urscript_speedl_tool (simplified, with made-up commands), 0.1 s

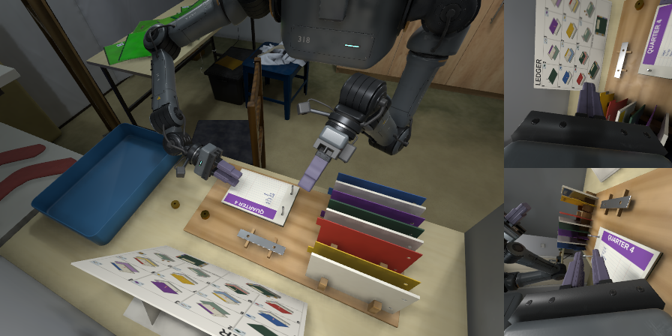R -92 594 454, 83 29 -47, -44 87 -23, 19. L 84 445 317, -54 65 -54, 30 74 60, 0. Base. Camera 704, -6 77 64, 100 7 0

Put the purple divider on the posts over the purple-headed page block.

right: speedl(in_tool([0.024, -0.094, 0.094, 0.14, 0.16, -0.64]), a=5)
right: rq_move(203)
left: speedl(in_tool([0.000, 0.000, 0.000, 0.00, 0.00, 0.00]), a=5)
left: rq_move(255)
set_base([0.000, 0.000, 0.00])
